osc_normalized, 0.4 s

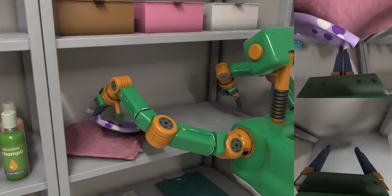R 409 -157 89, 34 -64 -69, -90 0 -44, 80. L 463 467 109, 77 14 -62, -19 98 -2, 2. Camera -501 742 453, 86 -43 -28, -45 -89 -1

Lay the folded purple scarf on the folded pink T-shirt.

[0.000, 0.000, 0.000, 0.000, 0.000, 0.000, -1.00, -0.038, 0.384, -0.013, 0.011, -0.014, 0.115, 0.88]
